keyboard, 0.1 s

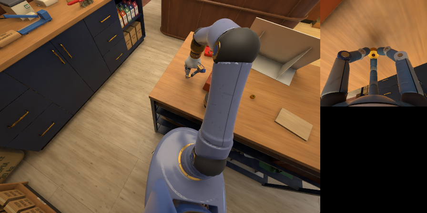R 189 580 544, 0 100 0, -100 0 5, 19, tips 0 -18 146, 15 8 146, -15 9 146. Base. Head 8 62. Camera 627, 0 88 47, 100 0 0

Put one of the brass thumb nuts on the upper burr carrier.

> d11 r21 s3 q6 x15 index -1 1 0
